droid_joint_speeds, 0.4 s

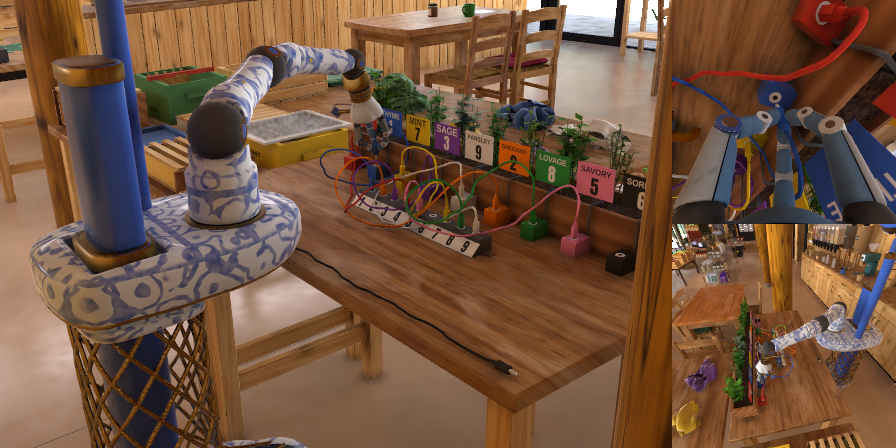R joints -49 77 -59 45 55 62 12, 685 326 912, 30 0 -95, 95 1 30, 6, tips 0 -13 144, 9 5 145, -9 5 145. Torso joints 578. Base. Camera -529 -1269 1505, 52 77 -38, 82 -57 -4

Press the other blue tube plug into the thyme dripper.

[-0.02, 0.03, 0.02, 0.03, 0.01, -0.07, 0.00, 0.73, 0.000, 0.000, 0.000, 0.000, 0.000, 0.000, 0.000, 0.000, 0.000, 0.000, 0.000, 0.000, 0.000]
